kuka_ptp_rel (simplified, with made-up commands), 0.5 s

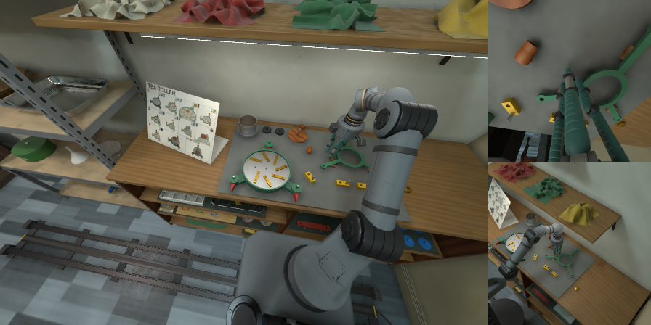R joints 48 -43 42 75 -20 73 -95, 607 -153 44, 0 0 -100, 94 -35 0, 26. Torso joints 691. Base. Camera 12 182 675, 58 11 -81, 18 -98 0

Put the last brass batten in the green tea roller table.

PTP_REL {A1 0.42, A2 -0.61, A3 1.58, A4 1.02, A5 0.96, A6 -3.04, A7 1.27}
